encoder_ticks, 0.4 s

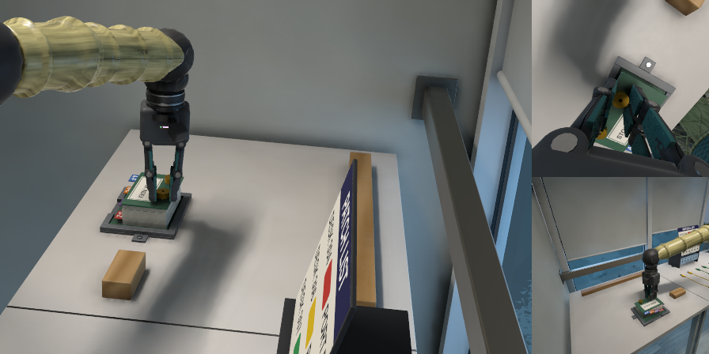R joints 126 46 63 126 -70 -77 -24, 572 -137 75, -1 -1 -100, -100 -10 1, 22. Torso joints 447. Base. Camera 699 -1526 698, 3 92 -39, 100 -1 6
3481,2566,2762,3478,1256,1173,1777,22,447,0,0,2048

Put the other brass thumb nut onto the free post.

3536,2544,2696,3479,1279,1220,2322,17,447,0,0,2048
